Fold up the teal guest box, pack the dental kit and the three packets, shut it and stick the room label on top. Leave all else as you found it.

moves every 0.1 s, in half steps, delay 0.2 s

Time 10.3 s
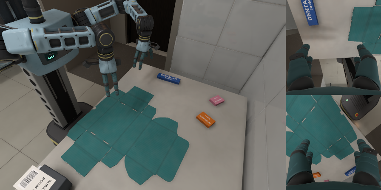C546 R469621381500600500463500593111t519434631i519566631m481566631r481434631e397563352 L507635449500600500447500415112t519566631i519434631m481434631r481566631e474580518

R474548420500370500500 L452530363
R473556423499368498500 L448532361
R474560425499368498500 L448532361e508502375
R476564424499368498500 L448532361e498504371
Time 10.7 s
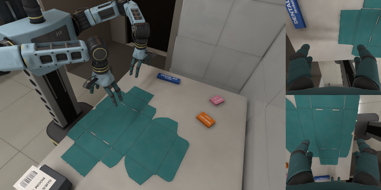C546 R465628368500600501410500544111t519434631i519566631m481566631r481434631e393569343 L502639432500600501448501415112t519566631i519434631m481434631r481566631e478579505

R476566424499370498500 L448530361
R476568424499370498500 L449532365
R476570428499376498500 L453536372
R479574440497396499500 L463548401
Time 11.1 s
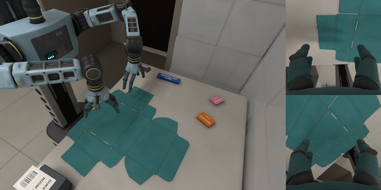C546 R462638356500600501404500471111t519434631i519566631m481566631r481434631e388577335 L494645410500600501447501415112t519566631i519434631m481434631r481566631e478579484

R484578456497422499500e489534485 L474560432
R490584476498452501500 L487572466
R497584490 L495578487
R499576498 L497570499
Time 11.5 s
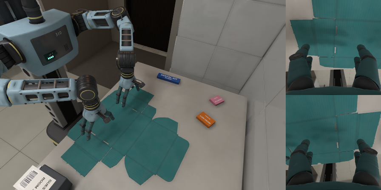C546 R459649345500600500435500424111t519434631i519566631m481566631r481434631e384585331 L488651393500600501447501415112t519566631i519434631m481434631r481566631e475584466

R498564501 L498558501497500499500
R497550502 L498546501
R497542502 L498538501
R499528503 L499526503
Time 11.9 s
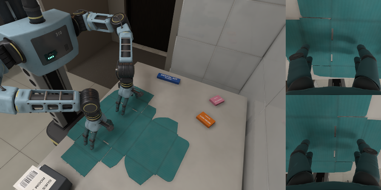C546 R458662343499600500448500415111t519434631i519566631m481566631r481434631e385589331 L487663390500600501447501415112t519566631i519434631m481434631r481566631e475590463

hold
hold
hold
R503506517500500500500 L502506520
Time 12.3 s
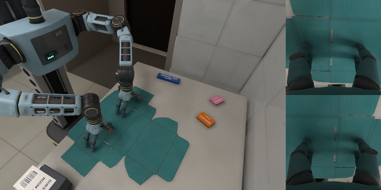C546 R458668343500600500448500415111t519434631i519566631m481566631r481434631e386592331 L487668390500600500447500415112t519566631i519434631m481434631r481566631e475592463

R508506533500498500500 L505506536500498500500
R511506547 L507506552
R514506555500496500500i500498501m500498501 L507504559501496502500r500498501
R513506557i500497501m500497501 L508504560501496502500t500498501r500497501
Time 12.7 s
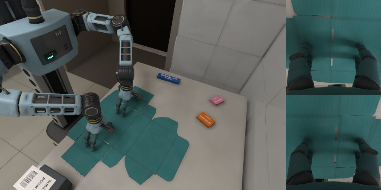C546 R458668345500600500448500415111t519434631i519568630m481568630r481434631e386592331 L487668392500600500448500415112t519567631i519434631m481434631r481568630e476592465

R512506556500496500500i500496502m500496502 L507504559501496502500
R512506556 L508506558501496502500t500498501r500497501e511486547
R512506556500496500500i500495502m500495502 L508504558501496502500r500497501e511490549
R513506557501496502500 L508506558501496502500t500497501e509490551
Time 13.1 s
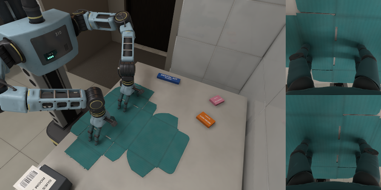C546 R461668353501600500449500414111t519434631i519568630m481568630r481434631e390592333 L488668400500600500449500414112t519567631i519434631m481434631r481567630e478590473

R515506556501496502500i500494502m500494502 L507506559501496502500r500497502
R515506556501496502500 L507506559501496502500
R513506553500496500500m500495502 L507506556501496502500
R509506539m500495502 L506506543r500497501
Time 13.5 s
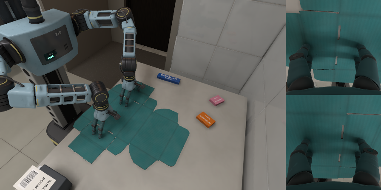C546 R463668361500600500451500413111t519434631i519567631m481567631r481434631e394592336 L489668409500600499451500413112t519566631i519434631m481434631r481567631e480588481

R504506523 L504506526r500496501
hold
hold
hold
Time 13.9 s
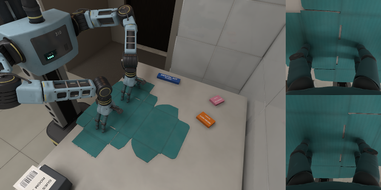C546 R464668367500600500453500412111t519434631i519566631m481566631r481433631e397592338 L490668415500600499452499412112t519566631i519434631m481434631r481567631e481587487

L500494504
R499504503 L500482504t500494500i500505500m500505500r500492500
R499494503r500501501 L500472504t500488500i500512500m500512500r500488500
R498482504t500507501i500492501m500492501r500507501 L499462503r500489500
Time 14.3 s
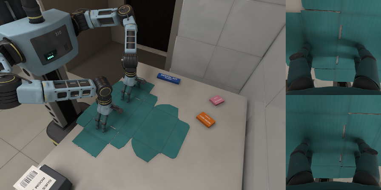C546 R465668368500600500453500412111t519434631i519566631m481566631r481433631e397592338 L490668416500600500452500412112t519565631i519434631m481434631r481565631e481587488

R498470504t500512500i500487500m500488500r500512500 L498460501t500490499i500511499m500511499r500490499
R497460502t500512500 L500460500t500489499i500510499m500510499r500490499
R497456499t500510499i500491499m500491499r500510499 L503464501498500501500t500489496i500511498m500511498r500490498
R500456496502500499500t500511499i500490499m500490499r500510499 L509470499497500502500t500487489i500512491m500512491r500488491
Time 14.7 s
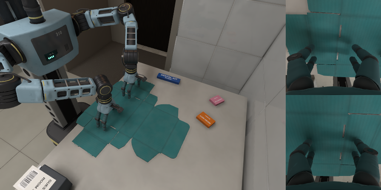C546 R465666368500600500453500412098t519442632i519557632m481557632r481441632e397591338 L491662416500600500452500412088t519552631i519447631m481447631r481552631e480585489

R502462492503500498500t500511496i500489496m500489498r500511499 L518476499493500504500t500483482i500515486m500515486r500486485
R505470485507500496500t500512489i500489491m500489493r500512493 L524484497489500504500t500486484i500516483m500516483r500484483
R507480477510502494500t500518482i500485485m500487486r500513487e488496491 L528490497485500506500t500489488i500513486m500513486r500487486
R510488469512502493500i500485484m500484483r500517483 L533496497483502507500t500491494i500510490m500510490r500490490
